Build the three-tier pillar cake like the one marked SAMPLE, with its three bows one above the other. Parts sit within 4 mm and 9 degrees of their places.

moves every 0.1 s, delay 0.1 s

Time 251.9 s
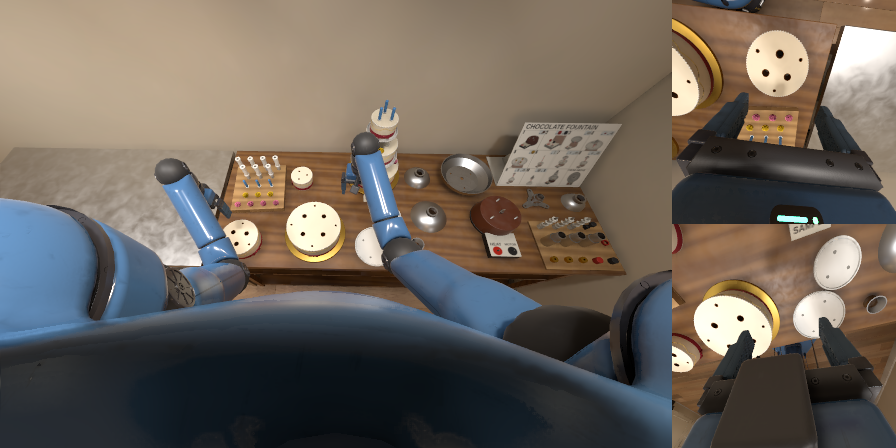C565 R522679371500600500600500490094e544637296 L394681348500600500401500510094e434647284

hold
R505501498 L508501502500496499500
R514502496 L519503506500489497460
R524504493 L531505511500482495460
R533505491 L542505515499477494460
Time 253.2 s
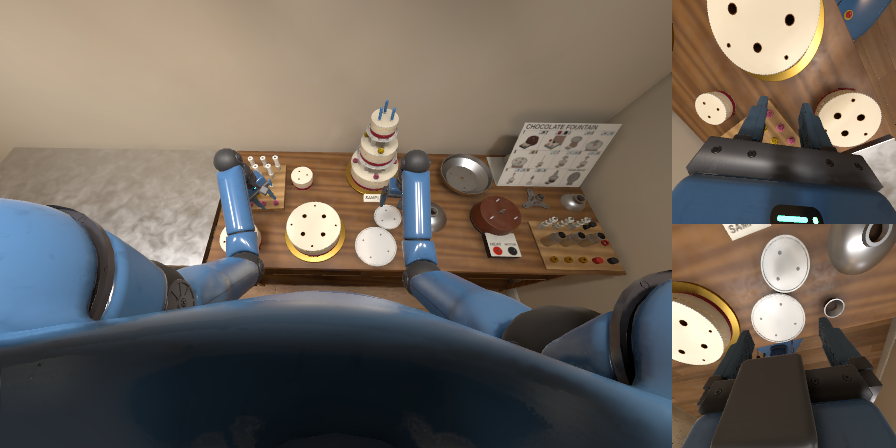C565 R560685360500600500600500490094e558645283 L440687365525597499434516427044e443647288

R539507489 L548505517492474492500
R538506489 L547505517492474492500
R537506489 L546506517492474492500
R536506489 L546505517491475492500
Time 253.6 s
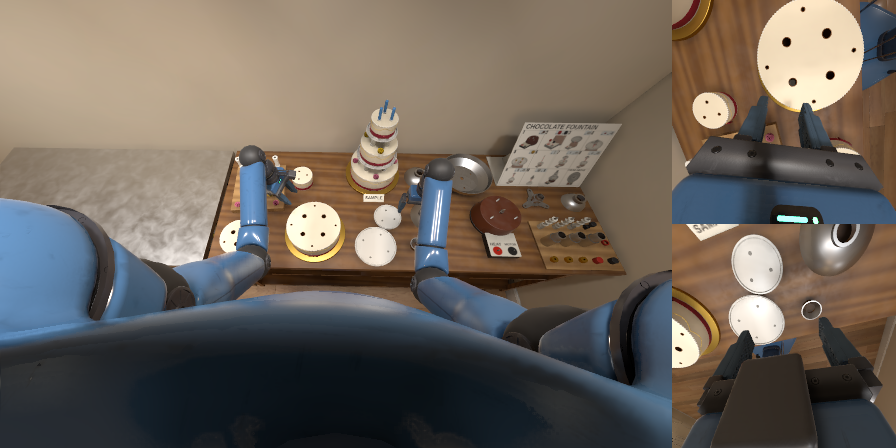C565 R579689355500600500600500490094e564647278 L464690373537593500474510404044e448645294

R531505491 L540504514491478494500
R523503494 L531503511493483495500
R514502496 L518502507496490497500
L507500503499496498500
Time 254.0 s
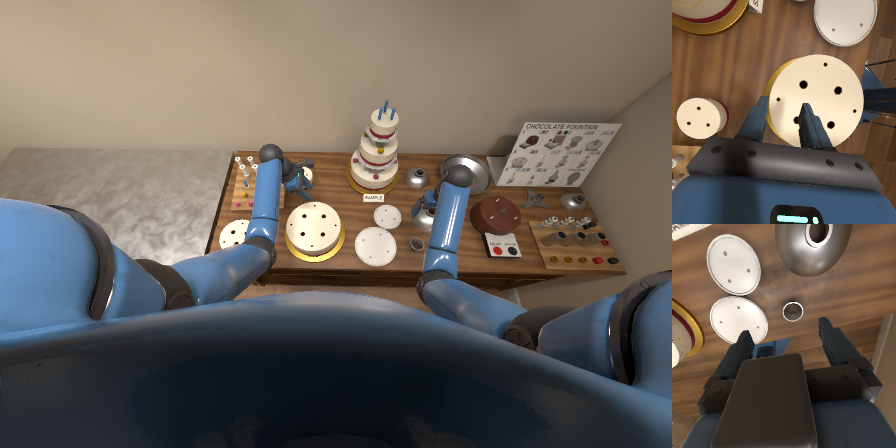C565 R589690352500600500600500490094e567647277 L477692378543590500499500400044e451643298

hold
hold
hold
hold
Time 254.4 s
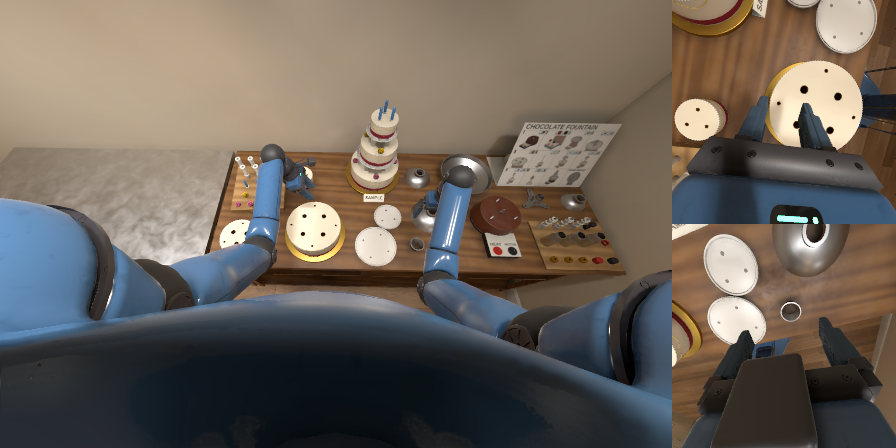C565 R590691352500600500600500490094e568647277 L478692378544590500501500400044e451643298

B501501500
B504509503
B509523508
B514538513
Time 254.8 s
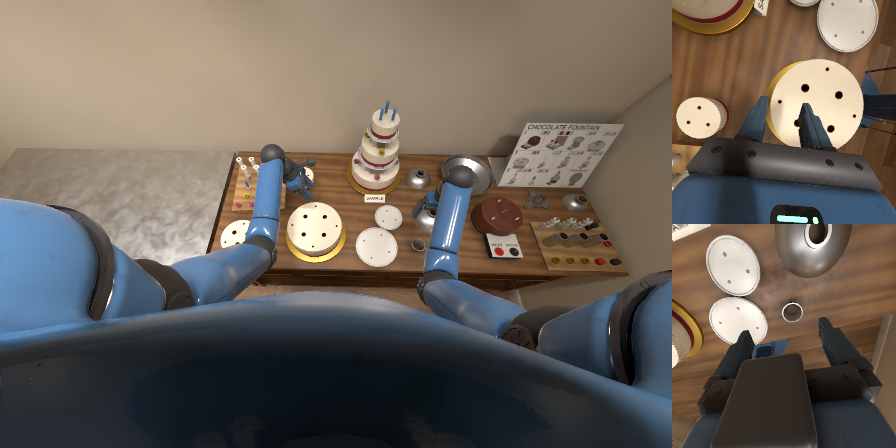C564 R588691353499600500600501490094e564647278 L476691379543590501501500400044e448643299

B518548517
B519552518
B519549517
B516542515
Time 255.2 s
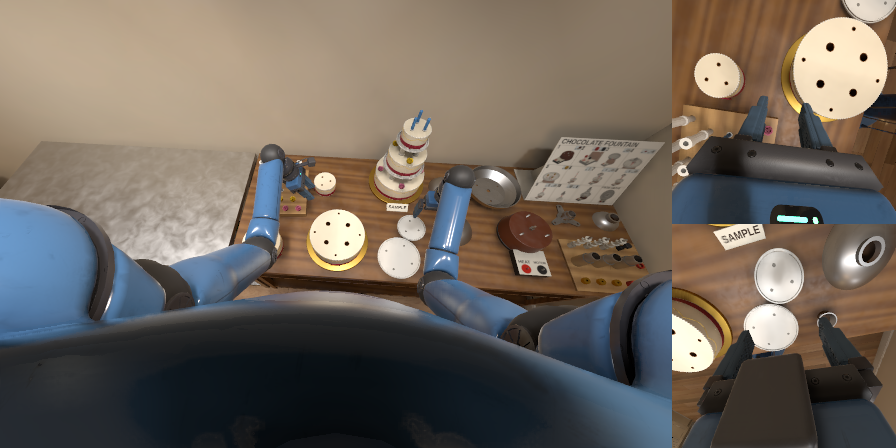C565 R591690352501600500600499490094e570647276 L479693378545590500501500400044e454643297

B511530511
B505514505
hold
hold
